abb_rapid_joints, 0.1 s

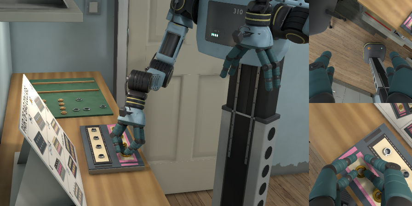R joints 19 5 -31 91 10 -80 101, 528 -54 909, 40 15 -90, 37 -93 1, 12, tips 19 -14 131, 19 14 131, -19 15 130, -19 -14 130. L joints 126 64 -110 108 108 -98 132, 428 291 1210, 0 0 -100, 0 -100 0, 112, tips 19 66 131, 19 -66 131, -19 -66 131, -19 66 131. Torso joints 816. Base. Camera 1326 814 1494, -68 -65 -34, -70 71 5
T_ROB_R: MoveAbsJ [19.4,5.1,-31.4,91.3,9.7,-80.3,100.8], vmax, fine, tool0;
T_ROB_R: g_MoveTo 12.4;
T_ROB_R: Set_thumb [18.5,-14.3,131.1];
T_ROB_R: Set_index [18.6,14.3,131.0];
T_ROB_R: Set_middle [-18.6,15.2,130.0];
T_ROB_R: Set_ring [-18.6,-13.8,130.0];
T_ROB_L: MoveAbsJ [126.1,64.5,-110.0,108.4,108.4,-97.6,132.5], vmax, fine, tool0;
T_ROB_L: g_MoveTo 111.7;
T_ROB_L: Set_thumb [18.6,66.1,131.0];
T_ROB_L: Set_index [18.6,-66.1,131.0];
T_ROB_L: Set_middle [-18.6,-66.1,131.0];
T_ROB_L: Set_ring [-18.6,66.1,131.0];
Set_torso [816.3];
Set_base [0.0,0.0,0.0];

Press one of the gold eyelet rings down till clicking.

T_ROB_R: MoveAbsJ [19.1,5.0,-31.4,89.4,9.8,-78.4,100.6], vmax, fine, tool0;
T_ROB_R: g_MoveTo 12.6;
T_ROB_R: Set_thumb [18.5,-14.4,131.2];
T_ROB_R: Set_index [18.6,14.4,131.0];
T_ROB_R: Set_middle [-18.6,13.2,132.0];
T_ROB_R: Set_ring [-18.6,-14.8,132.1];
T_ROB_L: MoveAbsJ [126.1,64.0,-109.9,107.7,108.6,-97.7,132.2], vmax, fine, tool0;
Set_torso [814.9];
